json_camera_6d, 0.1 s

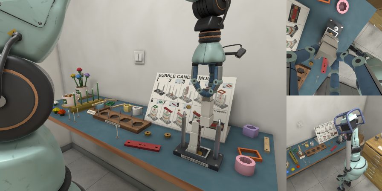R 201 -10 494, 6 96 26, -59 24 -77, 22, tips 0 -42 146, 6 5 146, -6 5 145. Base. Camera 1174, -2 -97 -26
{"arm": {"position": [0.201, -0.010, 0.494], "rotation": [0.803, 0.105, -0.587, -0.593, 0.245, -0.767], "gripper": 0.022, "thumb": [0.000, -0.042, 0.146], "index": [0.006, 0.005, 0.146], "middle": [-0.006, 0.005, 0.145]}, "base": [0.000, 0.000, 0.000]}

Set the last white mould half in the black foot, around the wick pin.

{"arm": {"position": [0.203, 0.033, 0.506], "rotation": [0.803, 0.104, -0.586, -0.592, 0.247, -0.767], "gripper": 0.007, "thumb": [0.000, -0.027, 0.143], "index": [-0.008, -0.005, 0.137], "middle": [0.008, -0.003, 0.136]}, "base": [0.000, 0.000, 0.000]}
